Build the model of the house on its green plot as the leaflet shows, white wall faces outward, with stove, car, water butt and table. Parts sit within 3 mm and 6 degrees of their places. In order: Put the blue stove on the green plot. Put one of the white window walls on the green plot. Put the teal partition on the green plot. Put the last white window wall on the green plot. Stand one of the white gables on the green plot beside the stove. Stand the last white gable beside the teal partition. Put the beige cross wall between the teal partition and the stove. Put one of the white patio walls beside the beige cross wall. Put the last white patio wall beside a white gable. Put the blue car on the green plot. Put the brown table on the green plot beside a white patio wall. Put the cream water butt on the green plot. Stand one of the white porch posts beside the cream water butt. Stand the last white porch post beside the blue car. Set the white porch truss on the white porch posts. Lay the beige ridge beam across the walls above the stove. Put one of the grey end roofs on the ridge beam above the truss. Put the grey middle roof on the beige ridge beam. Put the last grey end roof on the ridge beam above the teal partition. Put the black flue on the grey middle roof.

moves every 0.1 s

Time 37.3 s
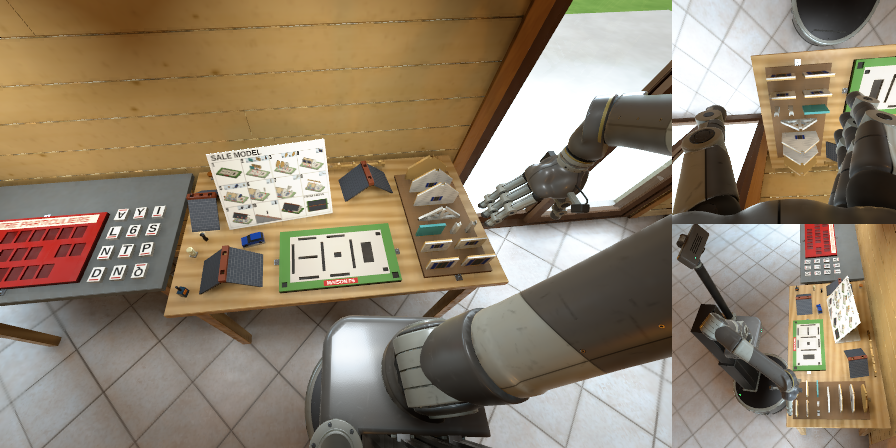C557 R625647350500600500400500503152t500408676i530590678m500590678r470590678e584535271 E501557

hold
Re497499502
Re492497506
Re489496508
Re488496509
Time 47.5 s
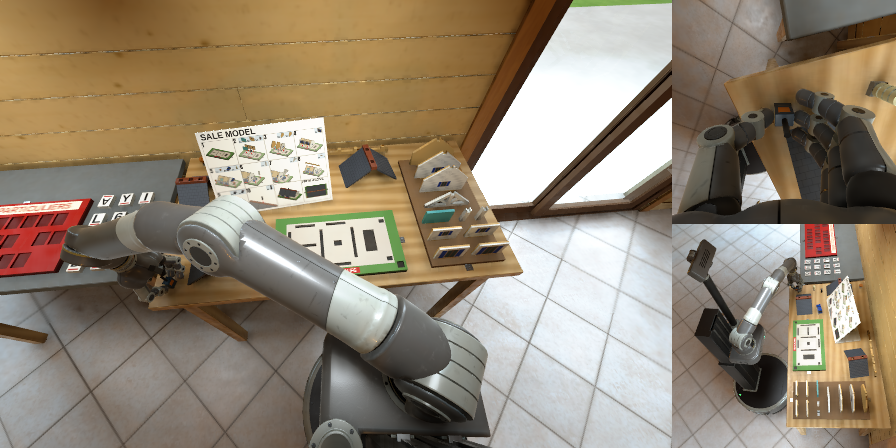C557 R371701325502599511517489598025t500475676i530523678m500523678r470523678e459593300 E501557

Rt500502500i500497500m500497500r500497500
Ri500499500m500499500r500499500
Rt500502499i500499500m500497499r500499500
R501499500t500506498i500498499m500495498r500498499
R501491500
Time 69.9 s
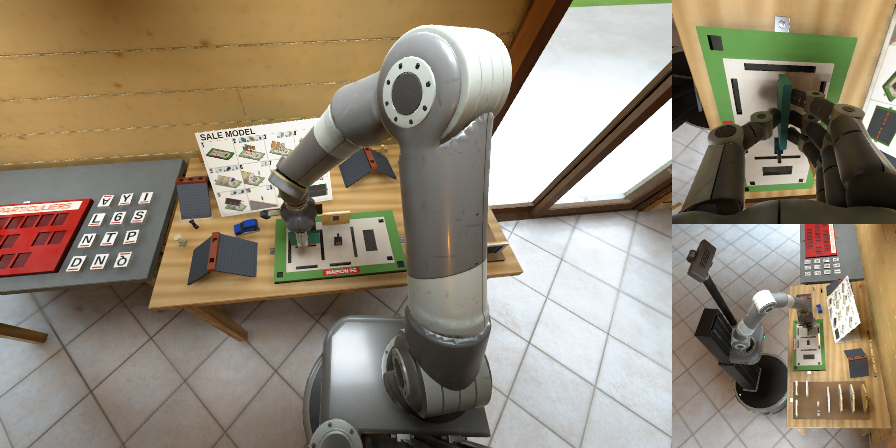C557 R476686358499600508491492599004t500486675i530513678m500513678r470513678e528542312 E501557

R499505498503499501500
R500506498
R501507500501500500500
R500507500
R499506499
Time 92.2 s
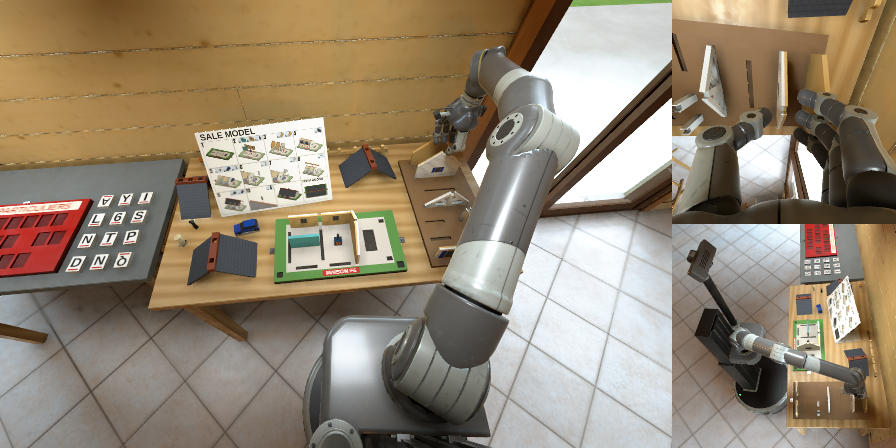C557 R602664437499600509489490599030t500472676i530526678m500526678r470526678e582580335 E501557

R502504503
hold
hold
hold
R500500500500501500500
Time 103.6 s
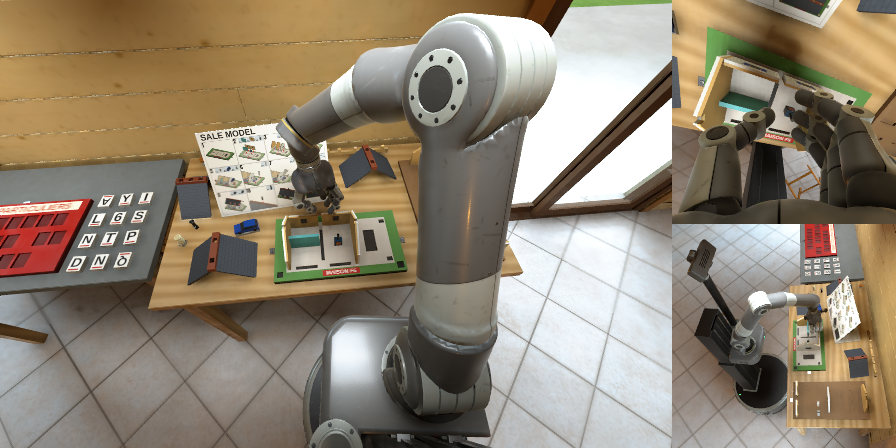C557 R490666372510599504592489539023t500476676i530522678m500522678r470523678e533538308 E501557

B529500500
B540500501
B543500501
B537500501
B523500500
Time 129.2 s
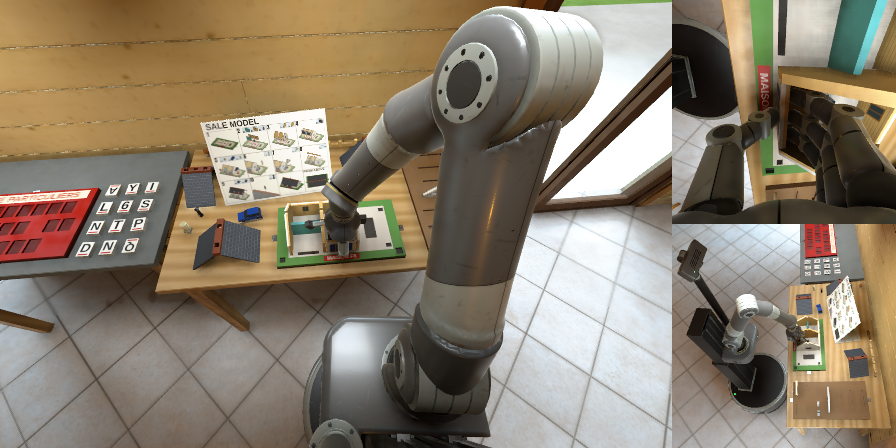C557 R506690353499599511491489599008t500482676i530513678m500513678r470513678e539537305 E501557

Rt500496500i500504500m500504500r500504500
Rt500492500i500508500m500509500r500508500
Rt500494500
hold
R500497500t500496500i500506500m500505500r500506500
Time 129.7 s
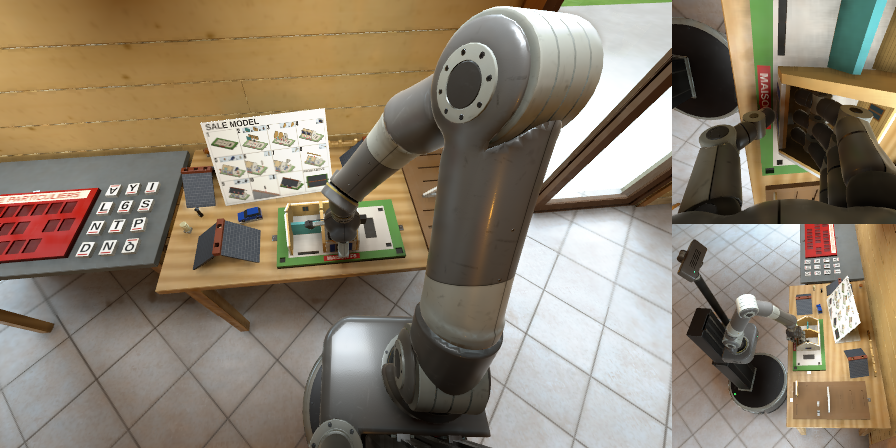C557 R506689353499599511491489599024t500475676i530522678m500522678r470522678e540537305 E501557

R500490500m500504500
R502478500t500497500
R504463500
R514457501
R532463503
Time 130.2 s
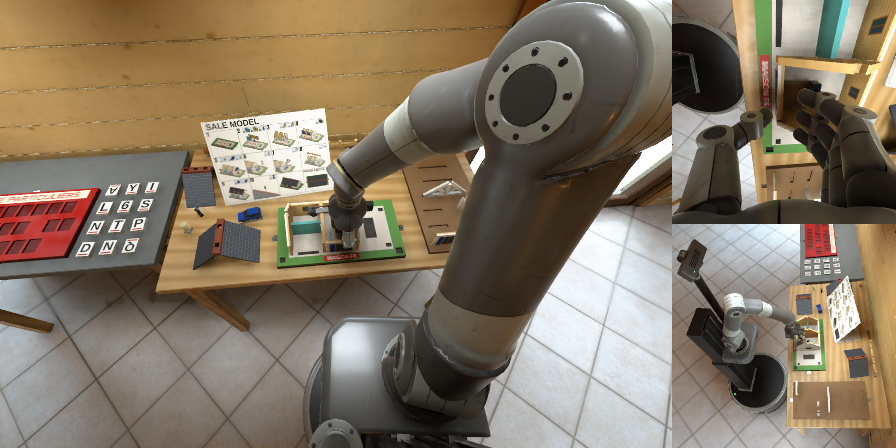C557 R511673354499599512491488599030t500472676i530526678m500526678r470526678e544530291 E501557

R547476504
R555490505
R559498505
R560500505
R560500504
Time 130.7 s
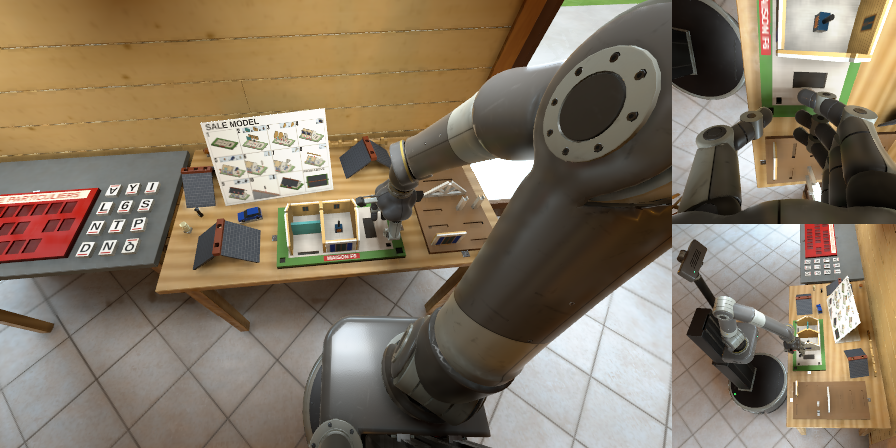C557 R542668356499599511491489599031t500472676i530526678m500526678r470526678e550528281 E501557

R559500504e519502500
R559501505
R560502506
R559504505
R558506504
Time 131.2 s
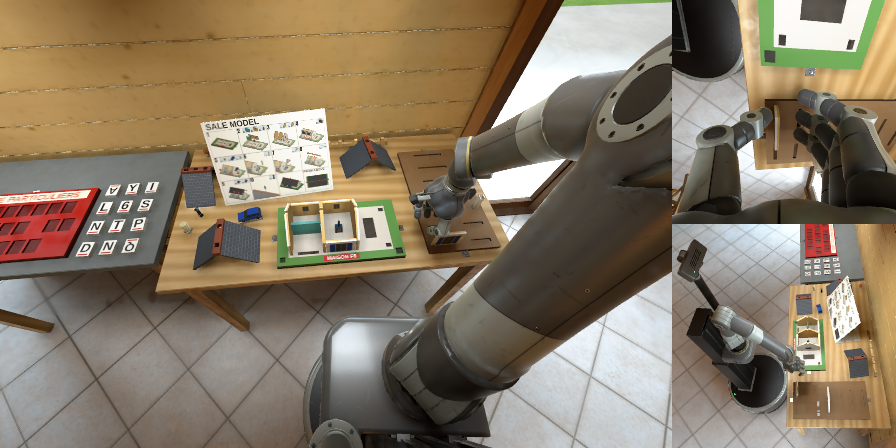C557 R576670358498599511491489599031t500472676i530526678m500526678r470526678e562530283 E501557

R555512504
R550519504
R537523504
R520521502
R506516501
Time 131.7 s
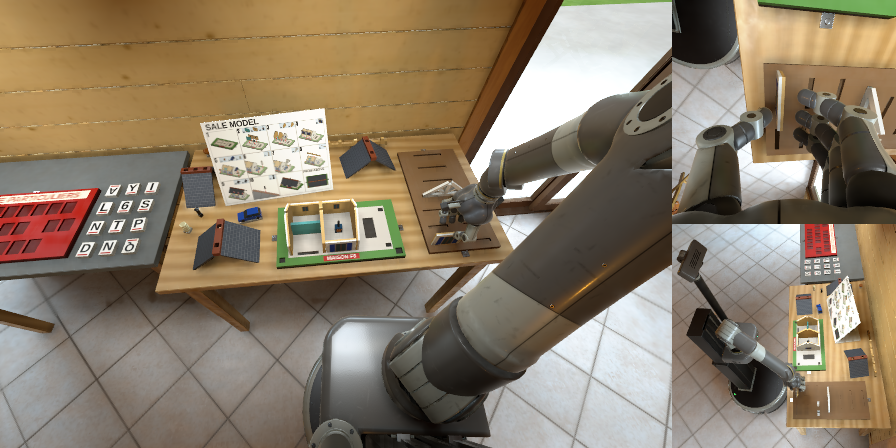C557 R596680360498599511491489599031t500472676i530526678m500526678r470526678e577537289 E501557

R500510500
R499505500
hold
R500500500
hold
hold
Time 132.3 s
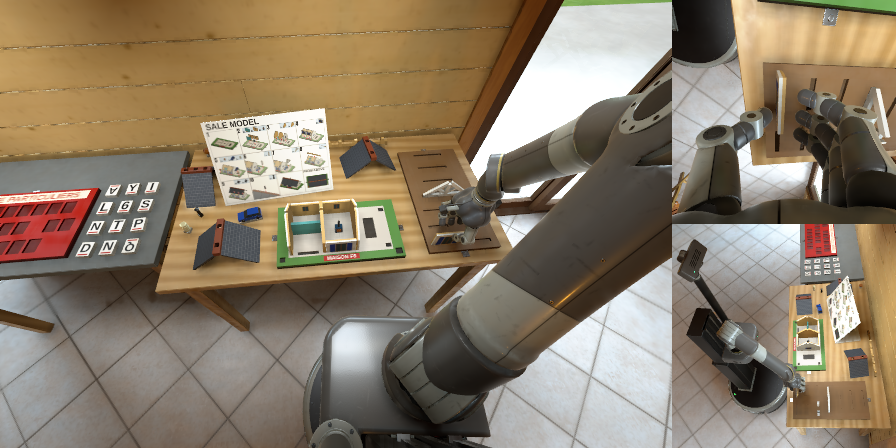C557 R596682360499599511491489599031t500472676i530526678m500526678r470526678e578538291 E501557

R500507500t500506500i500495500m500494500r500495500
R501514500
R501517500t500506500i500495500m500494500r500495500
R500516500t500506500i500495500m500494500r500495500
R499511500t500506500i500495500m500494500r500495500
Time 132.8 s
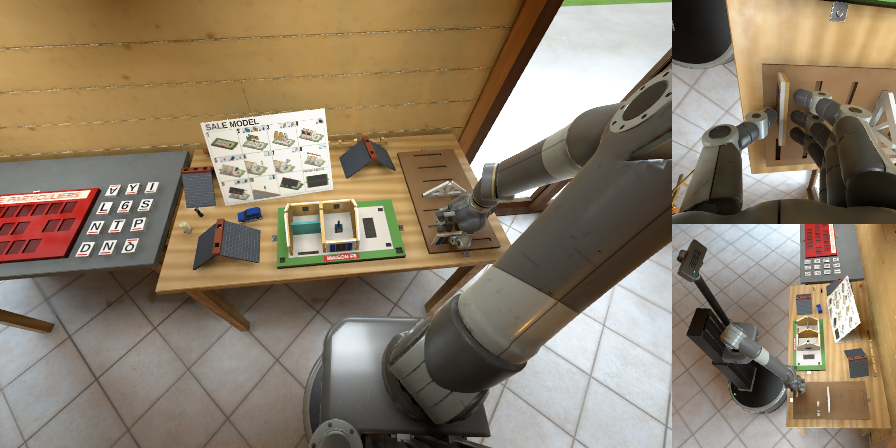C557 R596690360499599511491489599016t500479676i530519678m500518678r470520678e581541295 E501557

R500505500500500500500t500506500i500495500m500494500r500495500
Rt500506500i500495500m500494500r500495500
Rt500506500i500495500m500494500r500495500
Rt500501500i500495500m500499500r500495500
Ri500494500m500499499r500499500
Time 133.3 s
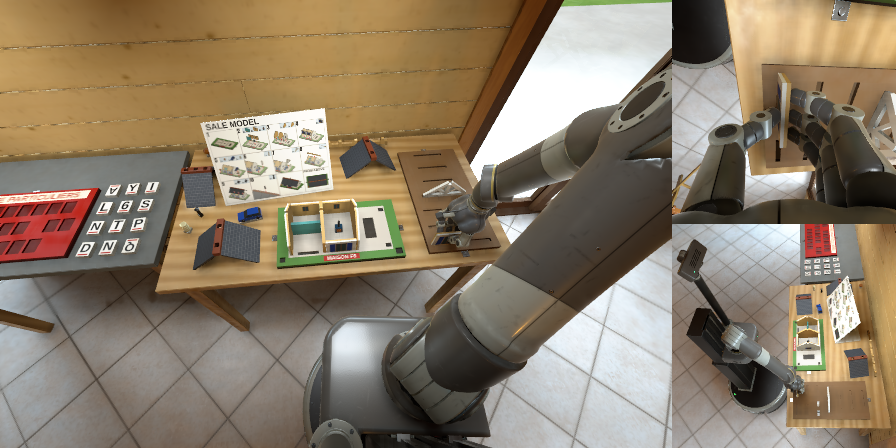C557 R596690360499599511491489599007t500483677i530513679m500514679r470514679e582542296 E501557

Rt500512495i500495498m500493497r500495498
Rt500522490i500491496m500487495r500491496
R500499500t500530484i500488493m500484493r500486493
R500493500t500528485r500486494
R499484500i500487494m500484493
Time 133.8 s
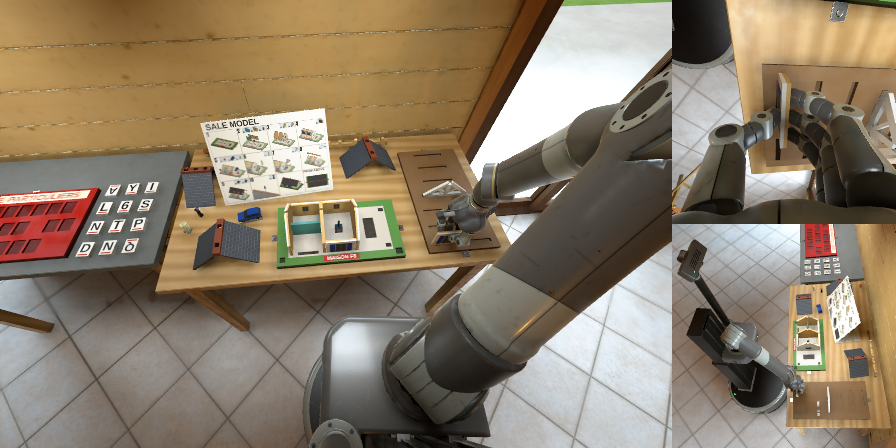C557 R596689360499599511491489599004t500485676i530512678m500512678r470513678e581541295 E501557

R494470500
R486460499
R472459497
R459464496
R450472496
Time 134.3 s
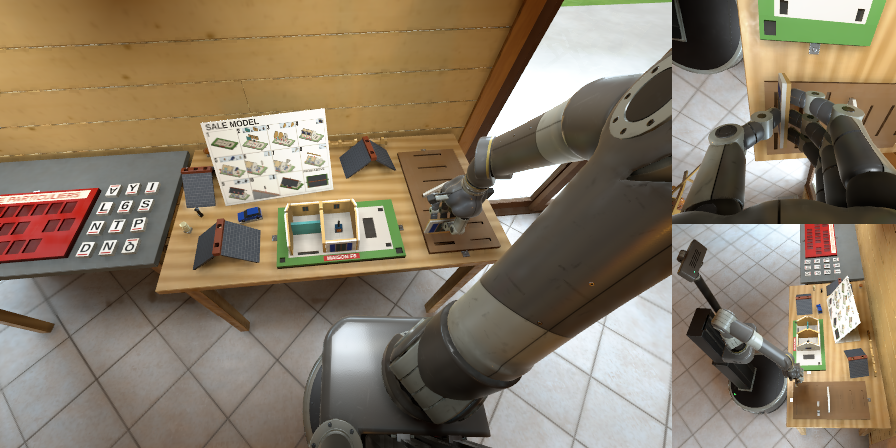C557 R582668359500599511491489599003t500485676i530512678m500512678r470513678e566531284 E501557

R446480496
R444487495
R442491495
R441495495
R441497495
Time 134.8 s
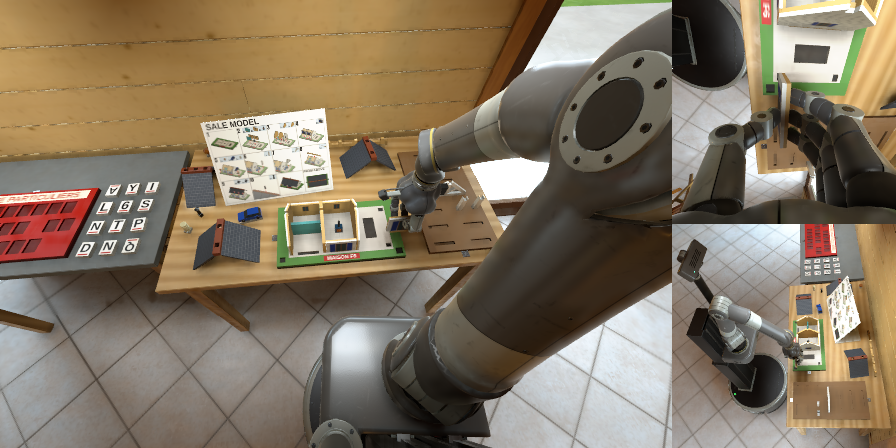C557 R550662356500599511491489599003t500485676i530512678m500512678r470513678e550527276 E501557

R442499496
R442500495
R442500495
R443500495e497502508
R443500496
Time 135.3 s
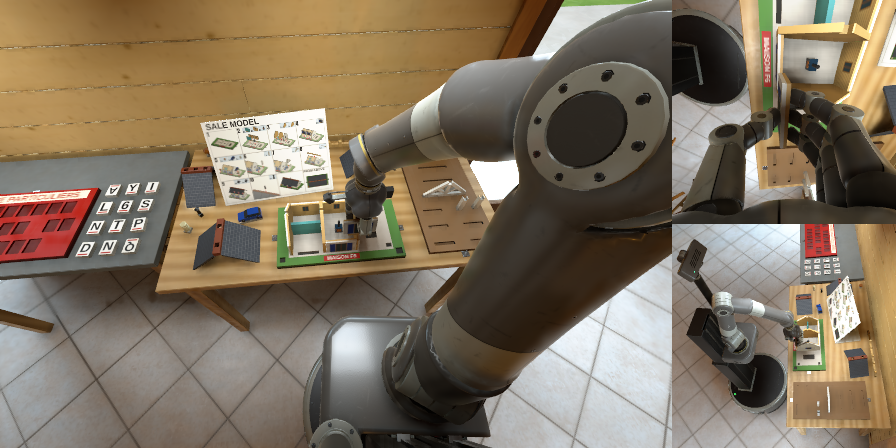C557 R520662354500599511491489599003t500485676i530512678m500512678r470513678e544526278 E501557

R443500496
R441500495
R442501495
R446505496
R454510496
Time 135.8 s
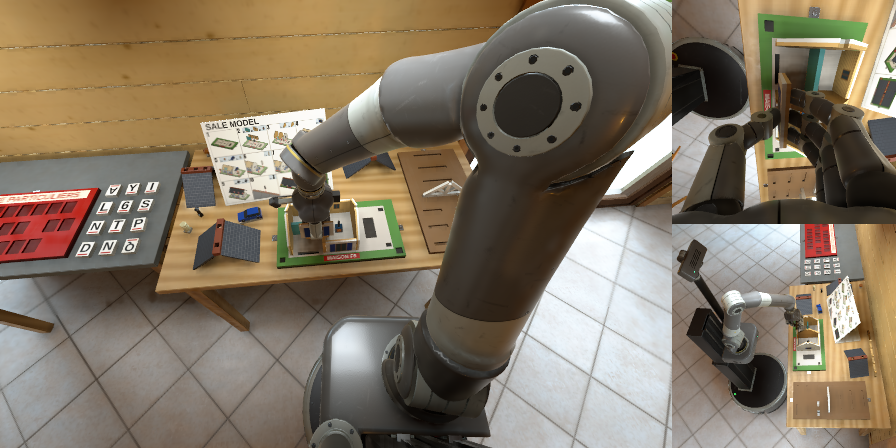C557 R486664351500599511491489599003t500485676i530512678m500512678r470513678e540530290 E501557

R469513497
R484513498
R495509500
R500506500
hold
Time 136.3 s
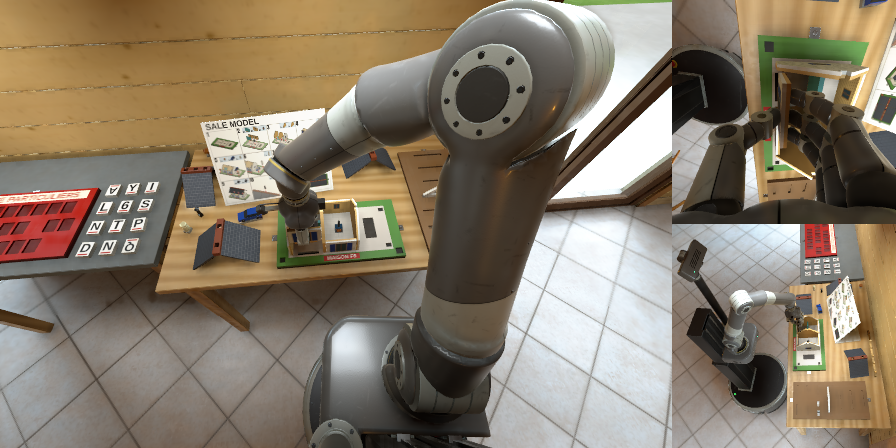C557 R479669351499599511492489599003t500485676i530512678m500512678r470513678e536533298 E501557

R500500500
hold
hold
R500503500
R500505499500500499500
R500506499
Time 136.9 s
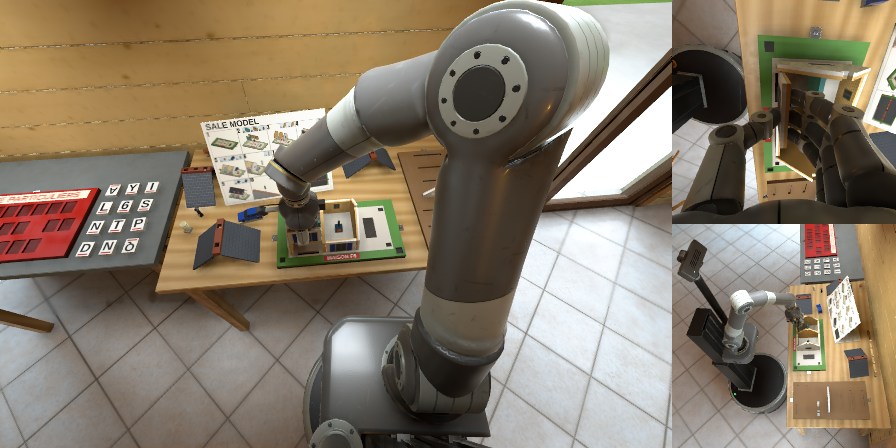C557 R479670351500599511491489599003t500485676i530512678m500512678r470513678e536534299 E501557

R500506499
R501505500
R501504500
R500502500
hold
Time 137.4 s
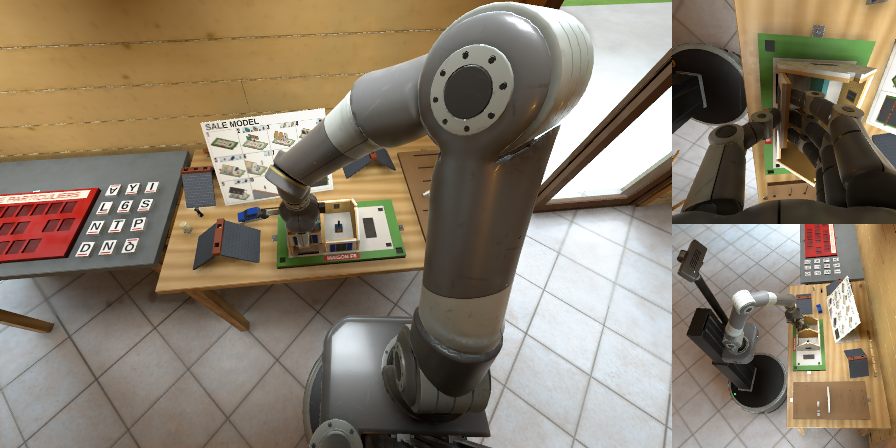C557 R479673351500599511491489599003t500485676i530512678m500512678r470513678e535534300 E501557

R500500500
hold
R500501500
R500506500
R500512500
R500520500
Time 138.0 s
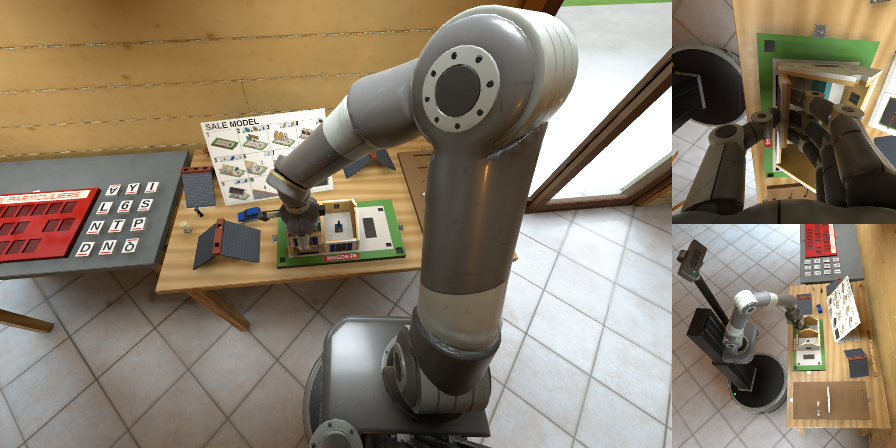C557 R479677351500599511491489599003t500485676i530512678m500512678r470513678e534536303 E501557

R500525499e495511519
R500523499e495510517
R501518500
R500513499
R500510499
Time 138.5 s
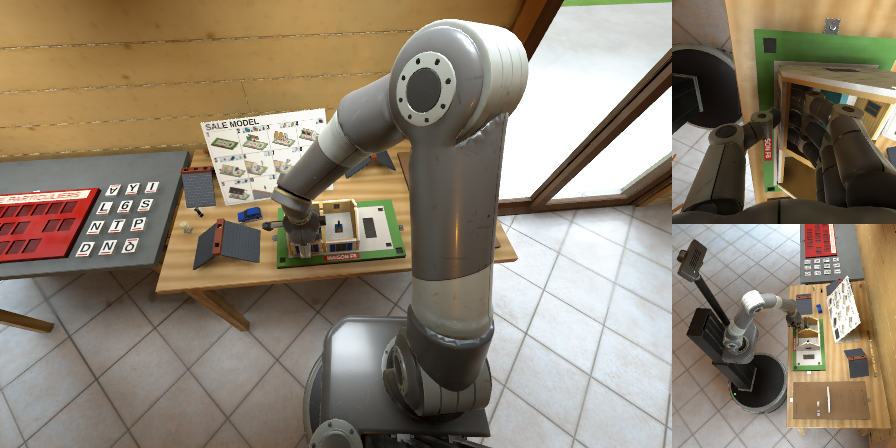C557 R479688350500599511491489599003t500485676i530512678m500512678r470513678e531541311 E501557

R500508500
R500506500
hold
R500501500
hold
hold
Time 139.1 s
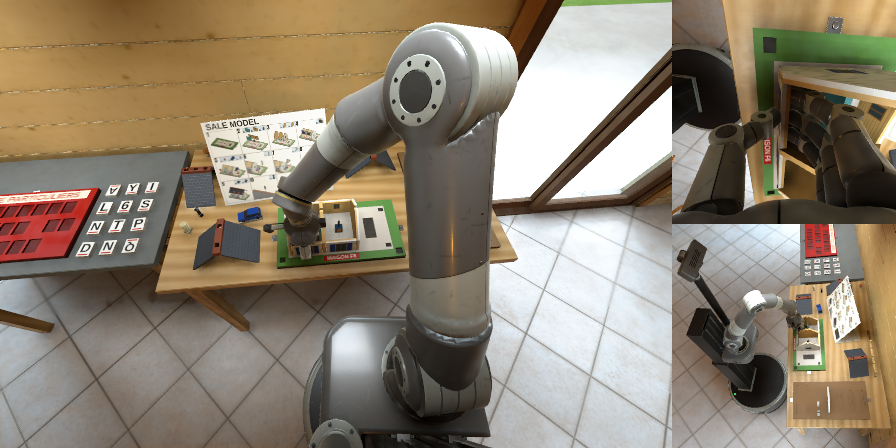C557 R479690351500599511491489599004t500485676i530513678m500513678r470513678e529542312 E501557

Rt500514494i500493497m500492497r500493497
R500500500t500501500i500499500m500499500r500499500
Rt500498500i500501500m500501500r500501500
R500498500t500497500i500503500m500503500r500503500
R500491500t500497500i500504500m500504500r500504500
R501484500t500493500i500508500m500509500r500508500
R501480500t500493500m500507500
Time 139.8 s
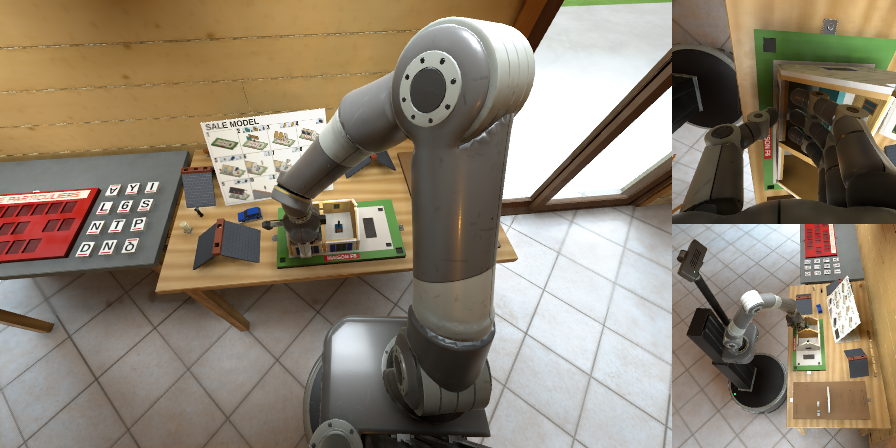C557 R479685350500599511491489599017t500479676i530519678m500519678r470519678e531540310 E501557

R500481500
R500489500
R500497500
hold
R500500500
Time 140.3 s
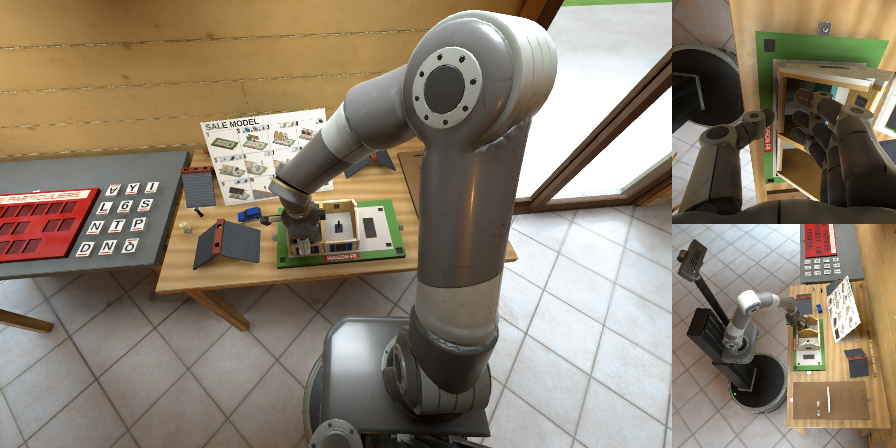C557 R479681350500599511491489599024t500475676i530522678m500522678r470523678e533538306 E501557

R500499500t500497500i500504500m500504500r500503500
R500492500t500488500i500512500m500512500r500512500
R499482501500501500500t500480500i500520500m500520500r500520500
R495467504499505501500t500474500i500524500m500523500r500524500
R488458509499509501500t500472500i500527500m500527500r500527500
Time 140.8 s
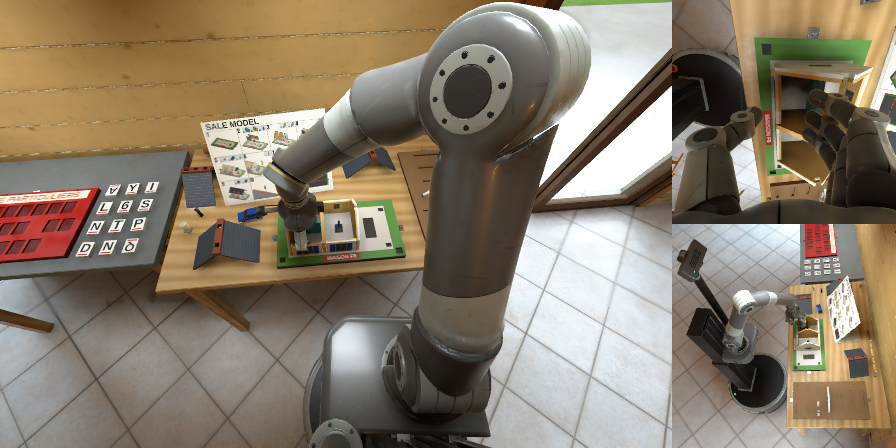C557 R478672351499599511495489599057t500459677i530540678m500540679r470540678e535535301 E501557

R473465519498518501500t500471499i500528500m500528499r500528500
R459480528497528502500t500476499i500526499m500526499r500526499
R452493534497533502500t500482499i500517499r500517499e475523535
R451498535498535501500e469528537
R451500535498535501500i500503500
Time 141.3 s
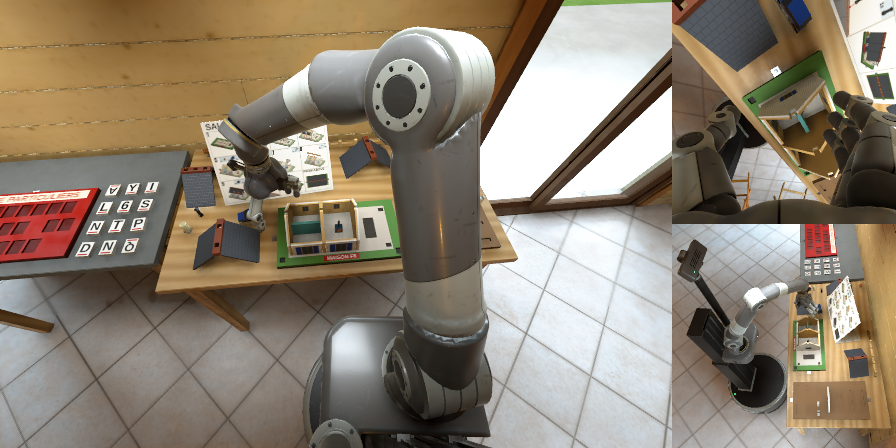C557 R454661368502600505552494585123t500427676i530573678m500573678r470573678e525542312 E501557

R449503535499535502500t500497500
R451509535499534501500
R454515533499533501500
R458528529500529501500
R465539525500524501500
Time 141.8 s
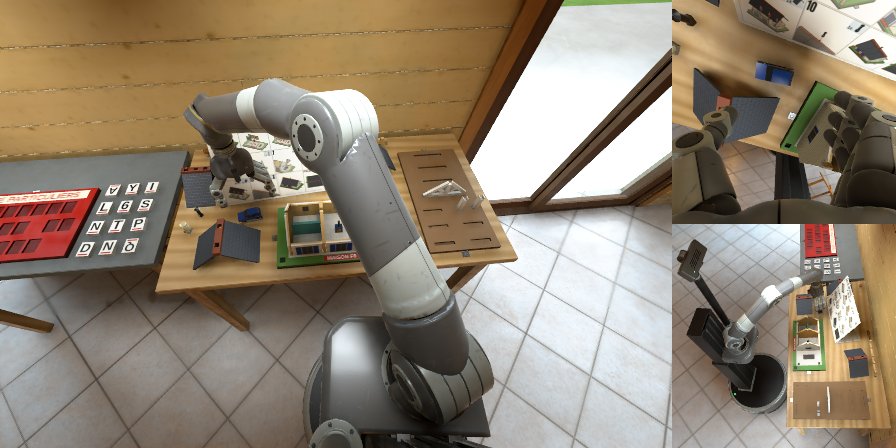C557 R429671386503600500592497539126t500424676i530574678m500573678r470573678e501565326 E501557

R477547517500516501500
R487548510501509501500
R495538504502504501500
R499525502e500511506
R500513500
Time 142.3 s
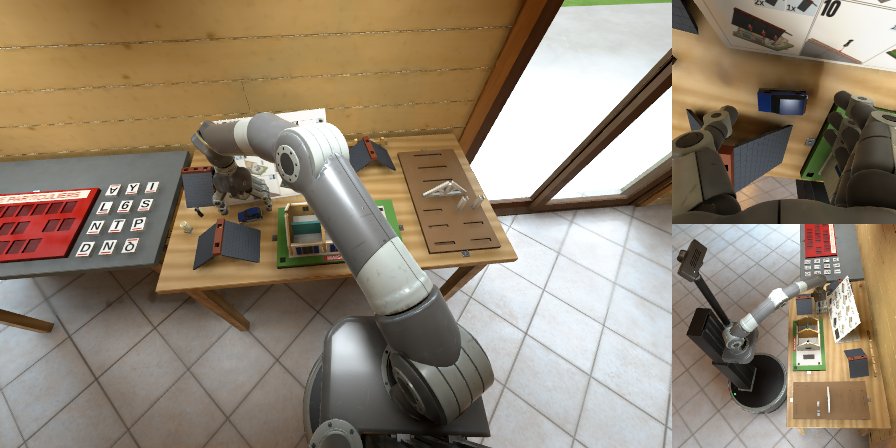C557 R424691390503600500596497527126t500424676i530574678m500573678r470573678e492583332 E501557

R501507500
R501503500
R501501500500500500500
hold
hold
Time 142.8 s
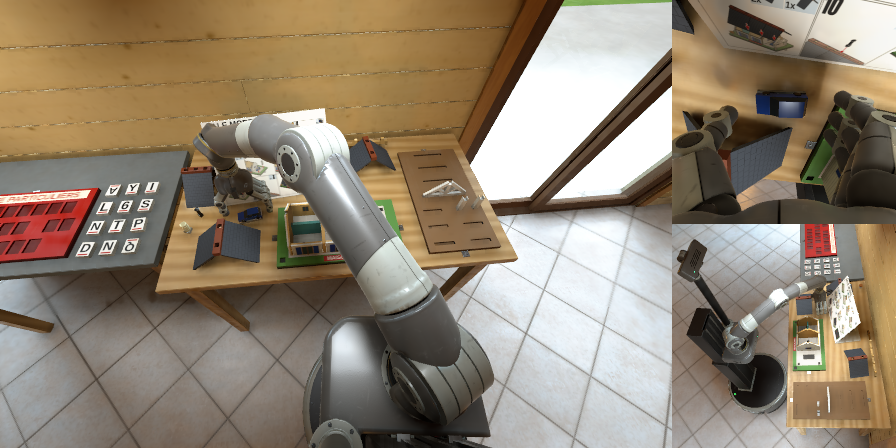C557 R424692390503600501596497527126t500424676i530574678m500573678r470573678e492583332 E501557

R499509500t500505500i500496500m500495500r500495500
R499517500t500513500i500488500m500488500r500487500
R500521500i500488500m500488500r500487500
R501519500i500488500m500488500r500487500
R501513500t500505500i500488500m500488500r500487500
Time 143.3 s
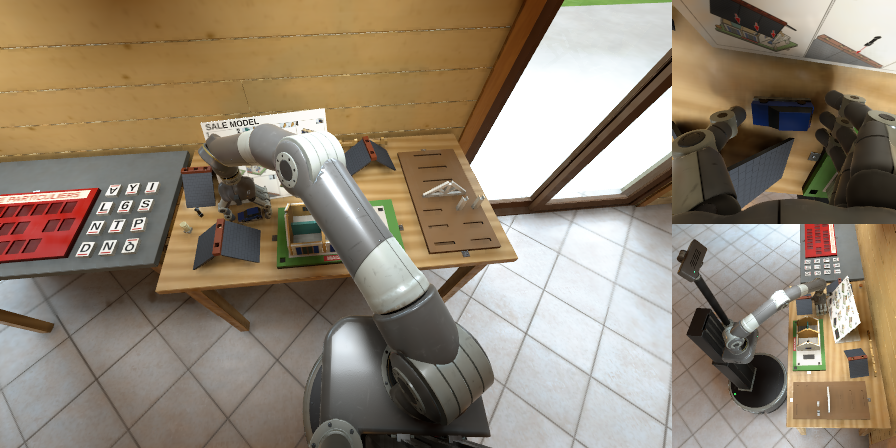C557 R424702390503600500596497527100t500436676i530560678m500559678r470558678e491588334 E501557

R500507500t500504500i500488500m500488500r500488500
Rt500506500i500495500m500495500r500495500
Rt500509500i500495500m500495500r500496500
Rt500510500
Rt500499500i500499500m500499500r500499500
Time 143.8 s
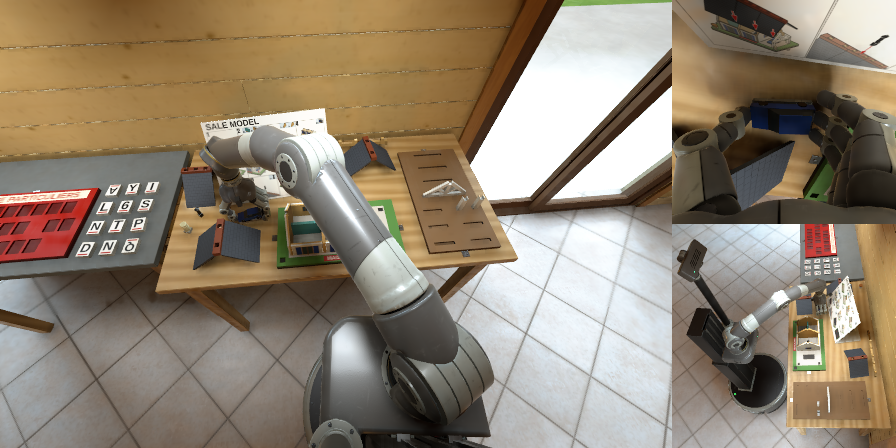C557 R424703390503600501596497527083t500443676i530551678m500550678r470549678e490589334 E501557

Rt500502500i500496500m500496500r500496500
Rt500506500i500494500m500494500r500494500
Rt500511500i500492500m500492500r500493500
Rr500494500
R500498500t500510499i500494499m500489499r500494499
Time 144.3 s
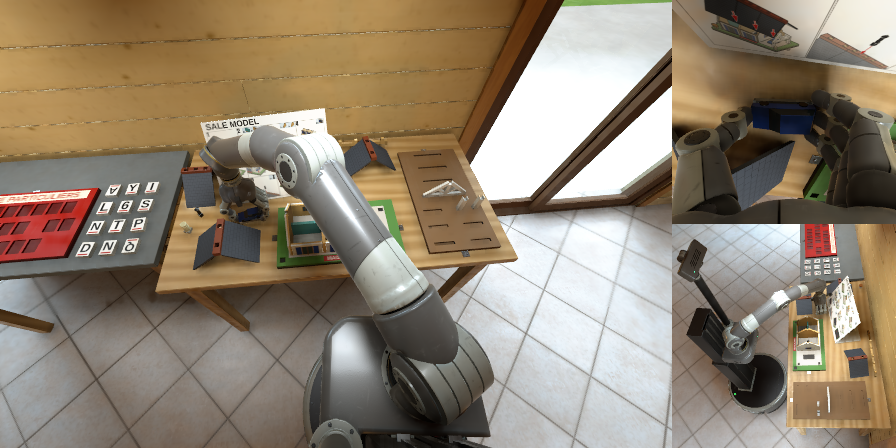C557 R424702390503600501596497527079t500447676i530543678m500549678r470542678e490589334 E501557

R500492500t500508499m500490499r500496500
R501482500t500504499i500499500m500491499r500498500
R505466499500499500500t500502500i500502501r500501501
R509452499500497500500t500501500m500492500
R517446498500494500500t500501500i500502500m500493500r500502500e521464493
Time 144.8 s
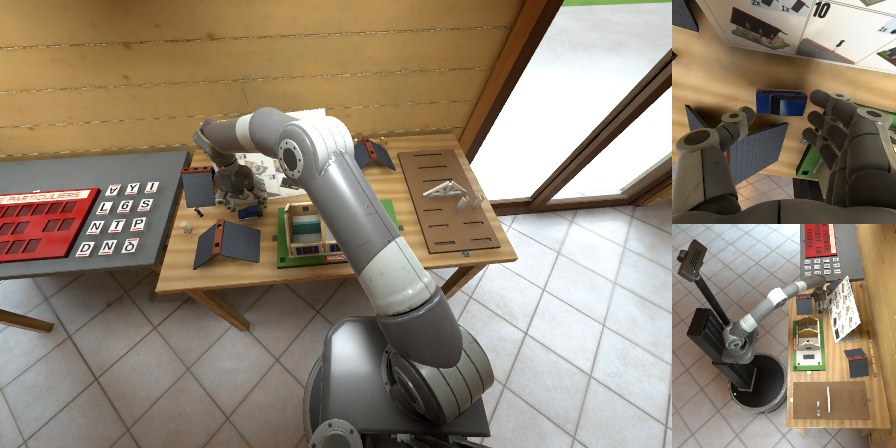C557 R426685390502600501595498530072t500448676i530542678m500543678r470540678e494579331 E501557

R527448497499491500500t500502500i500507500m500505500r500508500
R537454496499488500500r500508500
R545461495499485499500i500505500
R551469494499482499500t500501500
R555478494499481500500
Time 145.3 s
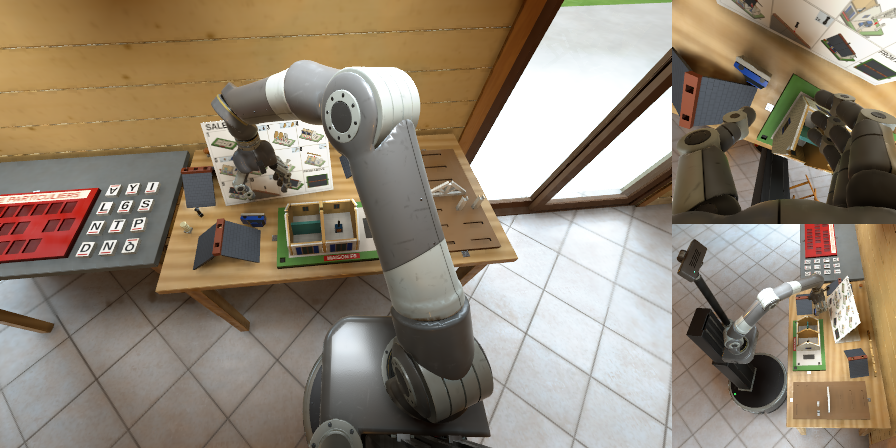C557 R447664388502600502585497552076t500449676i530548678m500548678r470548678e513557325 E501557

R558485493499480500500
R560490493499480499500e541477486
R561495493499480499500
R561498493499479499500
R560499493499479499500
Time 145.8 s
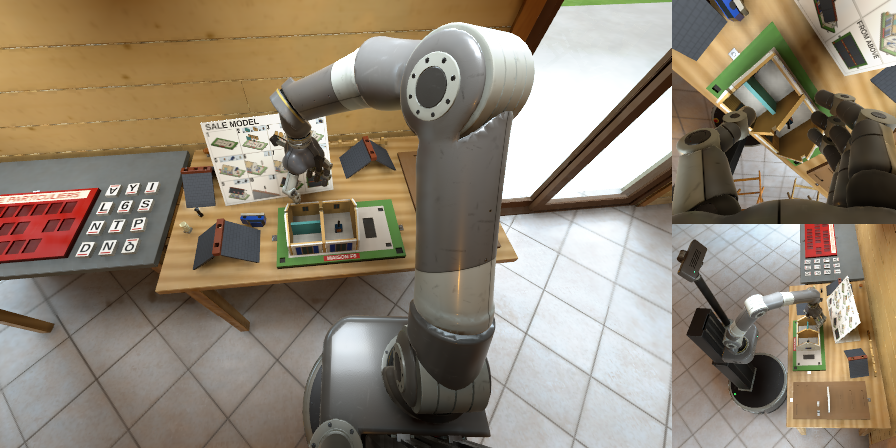C557 R483659383501600503555497584076t500449676i530548678m500548678r470548678e535543315 E501557

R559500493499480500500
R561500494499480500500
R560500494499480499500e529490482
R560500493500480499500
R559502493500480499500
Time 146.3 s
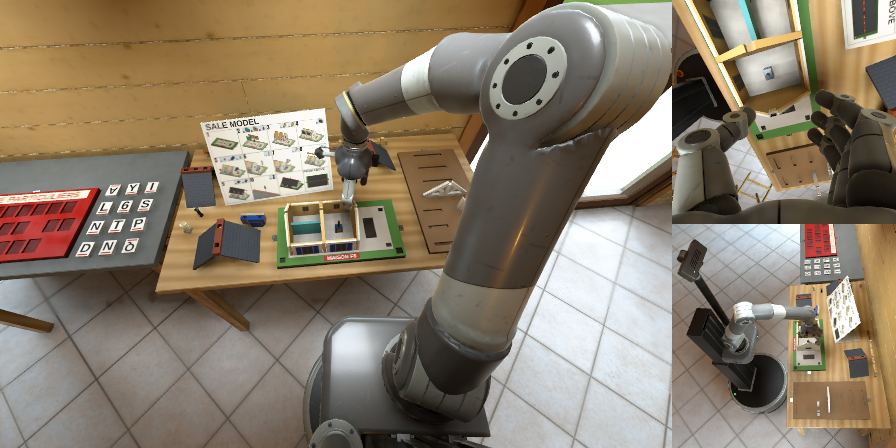C557 R517659379500600503518497598076t500449676i530548678m500548678r470548678e551536303 E501557

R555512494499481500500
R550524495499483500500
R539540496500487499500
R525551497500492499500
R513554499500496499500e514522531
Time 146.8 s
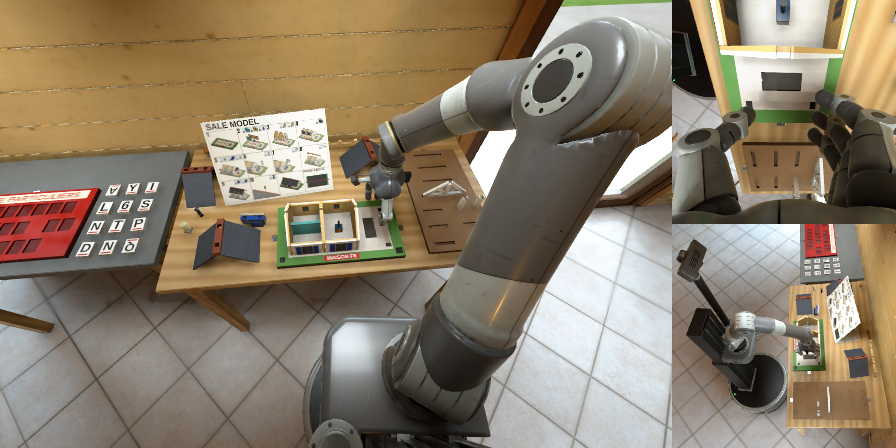C557 R539679377500600502493498600076t500449676i530548678m500548678r470548678e562540307 E501557

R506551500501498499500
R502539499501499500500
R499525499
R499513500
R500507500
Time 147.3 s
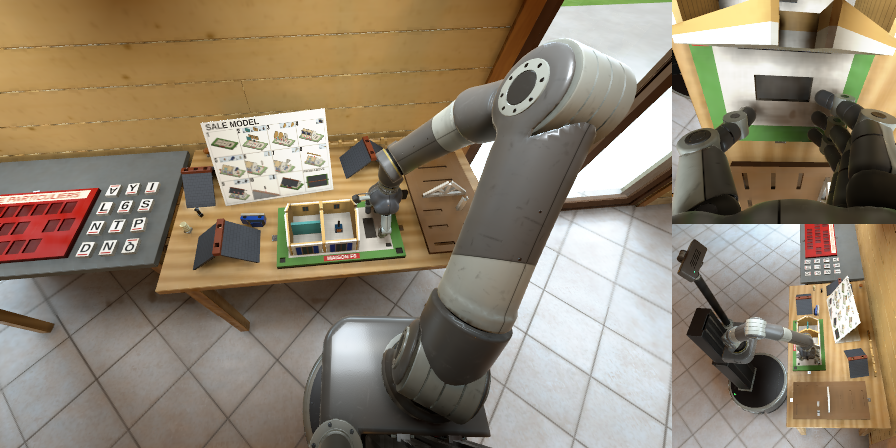C557 R540695376500600503491497600076t500449676i530548678m500548678r470548678e565549318 E501557

hold
hold
hold
R499491500t500492500i500509500m500509500r500509500
R498481500500501500500t500489500i500511500m500511500r500511500
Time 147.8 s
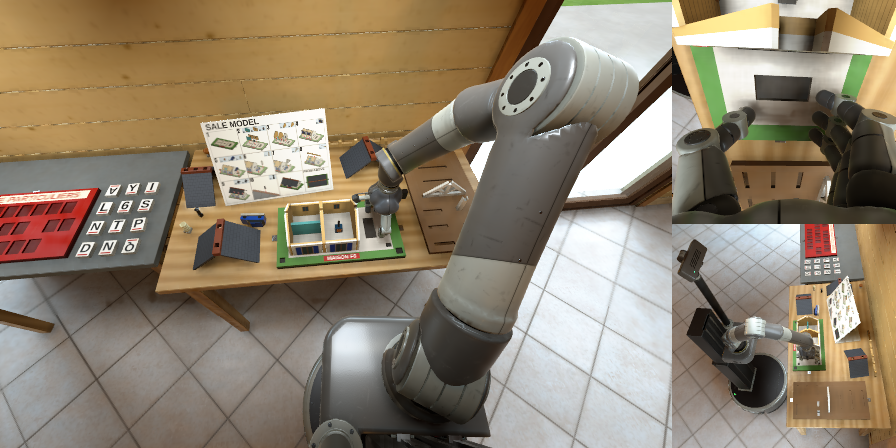C557 R539693376500600503491497600083t500446676i530552678m500552678r470552678e564548317 E501557

R492465500500503500500r500510500
R484454501500507500500
R472452502501512500500
R460456502502516500500
R450464503502520501500e475489487
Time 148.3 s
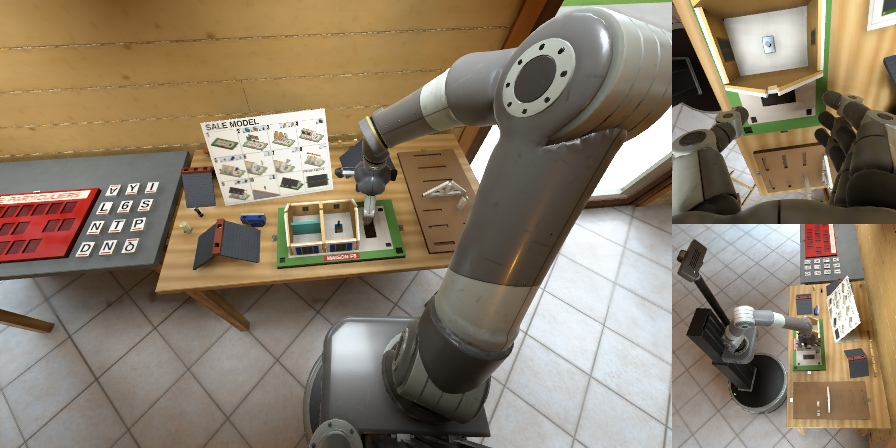C557 R525669378501600506513494599097t500439676i530559678m500559678r470559678e555537305 E501557

R445474503502523502500e476495495
R442483503502525502500e474499502
R439488503502525502500
R438493503503526502500
R438497503504526502500
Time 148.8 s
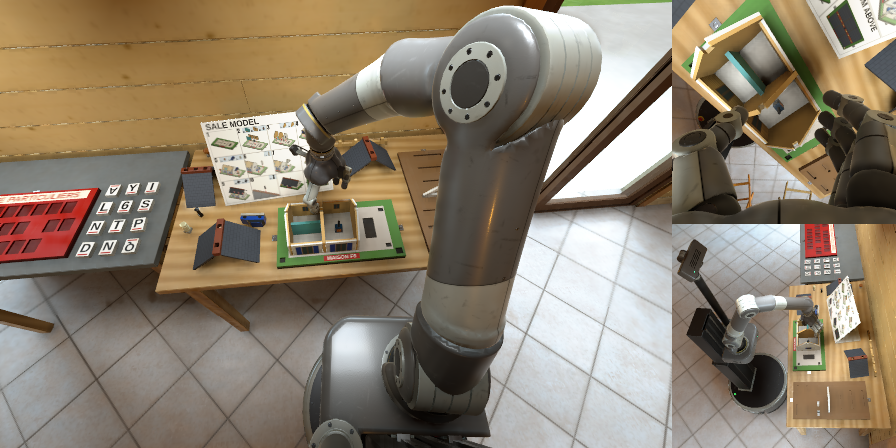C557 R494662379501600510555491583097t500438676i530559678m500559678r470559678e540537306 E501557

R438500503503526503500
R438501503503526504500
R439503503504525504500
R439505502504525504500e465516512
R440510502504525504500e463519512
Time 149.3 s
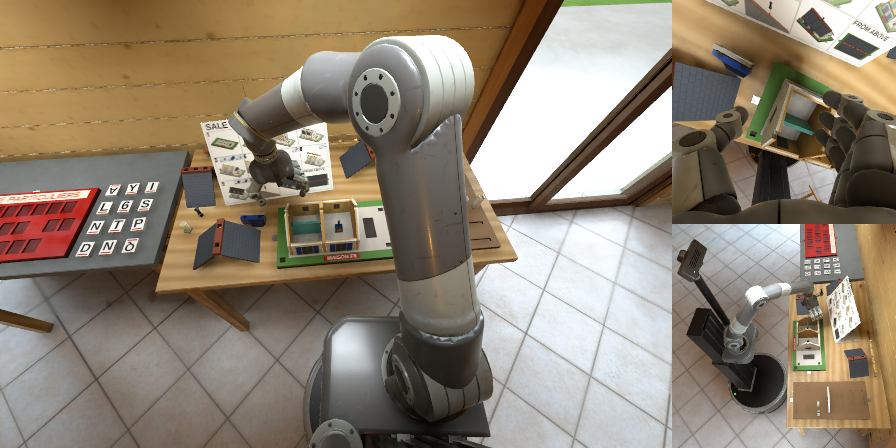C557 R456663381502599515591492541097t500438676i530559678m500559678r470559678e520544313 E501557

R441516503504525504500e459522511
R444524503504523504500
R450532502504520504500
R462541502503516504500
R476545502503511503500
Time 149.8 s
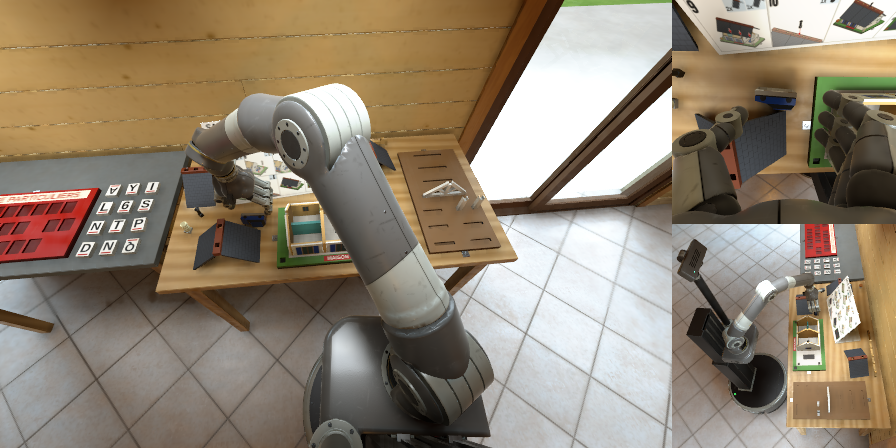C557 R431679383503598519600496505097t500438676i530559678m500559678r470559678e497560319 E501557

R489538502502505502500
R497526500
R501514500
R502508500
hold
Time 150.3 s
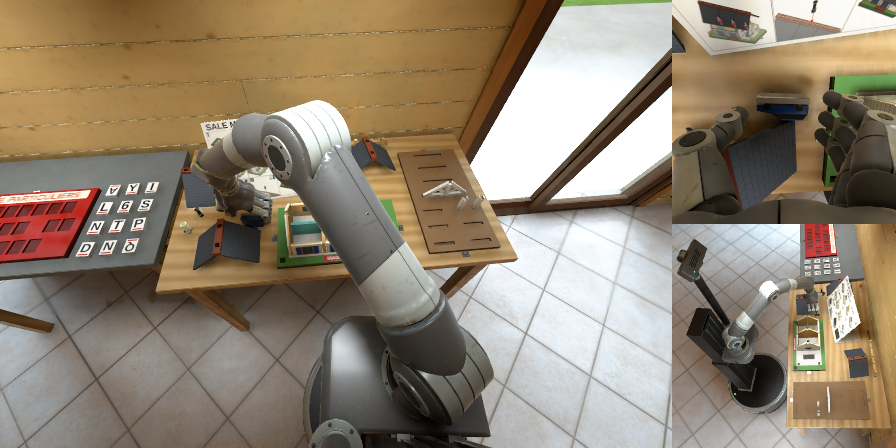C557 R428692383502598521600498501097t500438676i530559678m500559678r470559678e492567321 E501557

hold
hold
R500500500
R500501500
R500506500
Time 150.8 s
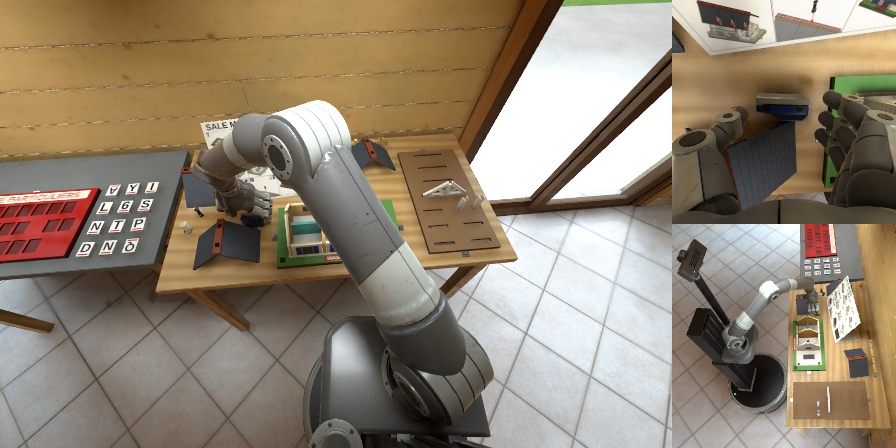C557 R428692383502598521600498501097t500438676i530559678m500559678r470559678e492567321 E501557

R500512500
R500515500e498508505
R500513500e499508505
R500509500
R500506499
